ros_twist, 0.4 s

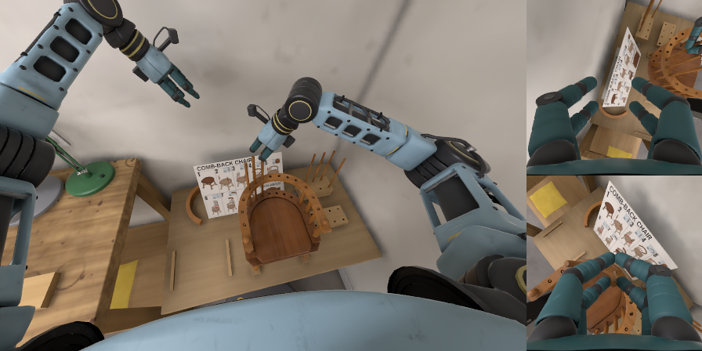R 502 -48 500, 26 41 -88, 84 -54 0, 0, tips 19 -5 131, 19 8 130, -19 10 131, -19 -12 131. L 646 141 616, 17 -45 -88, -93 -37 0, 42, tips 18 29 131, 19 -29 131, -19 -29 131, -19 29 131. Base. Head -8 54. Camera 127 -10 895, 57 -8 -81, -14 -99 0

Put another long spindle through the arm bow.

right_twist: {linear: {x: 0.000, y: 0.000, z: 0.000}, angular: {x: 0.00, y: 0.00, z: 0.00}}
right_gripper: {position: 0.021}
right_thumb: {thumb_x: 0.000, thumb_y: -0.034, thumb_z: 0.001}
right_index: {index_x: 0.000, index_y: 0.032, index_z: 0.005}
right_middle: {middle_x: 0.000, middle_y: 0.031, middle_z: 0.004}
right_ring: {ring_x: 0.000, ring_y: -0.026, ring_z: 0.004}
left_twist: {linear: {x: 0.000, y: 0.000, z: 0.000}, angular: {x: 0.00, y: 0.00, z: 0.00}}
left_gripper: {position: 0.042}
left_thumb: {thumb_x: 0.000, thumb_y: 0.000, thumb_z: 0.000}
left_index: {index_x: 0.000, index_y: 0.000, index_z: 0.000}
left_middle: {middle_x: 0.000, middle_y: 0.000, middle_z: 0.000}
left_ring: {ring_x: 0.000, ring_y: 0.000, ring_z: 0.000}
cmd_vel: {linear: {x: 0.000, y: 0.000}, angular: {z: 0.000}}
head: {pan: 0.00, tilt: 0.00}
